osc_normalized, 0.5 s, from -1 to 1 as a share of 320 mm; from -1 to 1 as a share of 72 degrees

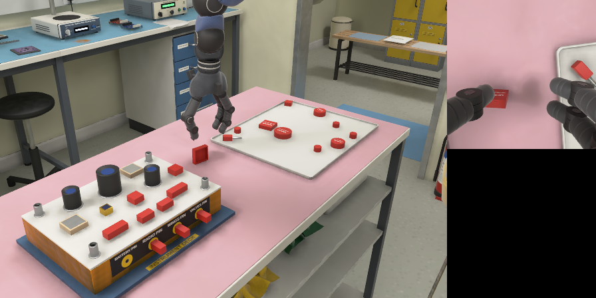R 846 -277 82, 7 -2 -100, -24 -97 1, 64, tips 0 -44 176, 15 42 178, -15 43 178. Base. Camera 108 608 616, 54 -70 -46, -79 -61 0

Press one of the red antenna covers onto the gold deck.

[-0.018, 0.004, -0.079, 0.017, 0.043, 0.001, 0.16, 0.000, 0.000, 0.000, 0.000, 0.000, 0.000, 0.000, 0.000, 0.000, 0.000, 0.000, -0.001]
